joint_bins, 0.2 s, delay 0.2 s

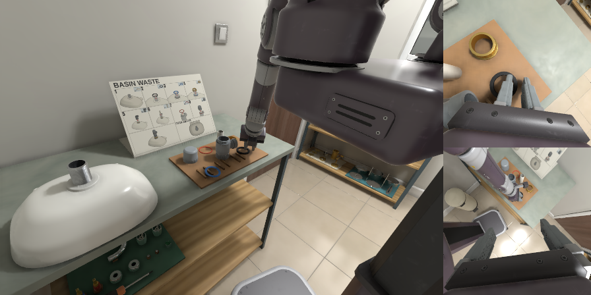R joints 8 -4 12 144 58 27 46, 319 -140 418, 26 35 -90, 94 -31 15, 94. L joints -22 57 84 21 162 12 11, 456 12 32, 43 -25 -87, -50 -87 0, 22. Torso joints 909. Camera -181 443 458, 78 -37 -50, -39 -92 6

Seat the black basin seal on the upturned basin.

128 128 128 128 128 128 128 255 128 132 126 127 128 128 128 59 128
